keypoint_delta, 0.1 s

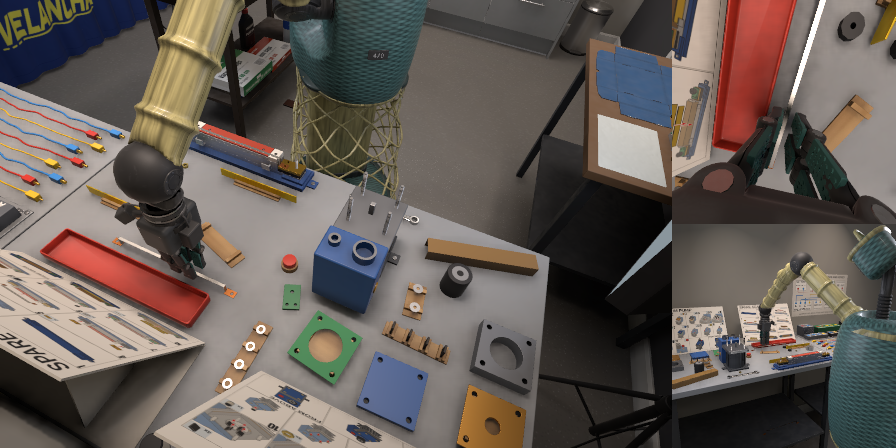R -228 619 384, 0 100 0, 41 0 91, 15. Base. Camera 668, 6 78 62, 100 -8 0

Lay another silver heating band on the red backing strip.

R501506501 B500500500
